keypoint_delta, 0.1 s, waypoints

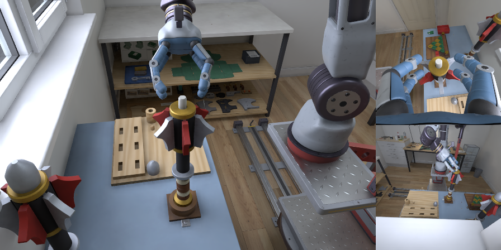R -10 294 482, 6 63 -77, -100 1 -6, 63, tips 19 -40 146, 18 39 147, -18 40 147, -18 -40 147. Base. Camera 686, 0 63 78, 100 -1 0

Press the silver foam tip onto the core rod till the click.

R497500530496500499505500498t500500500i500500500m500500500r500499500 B500500500
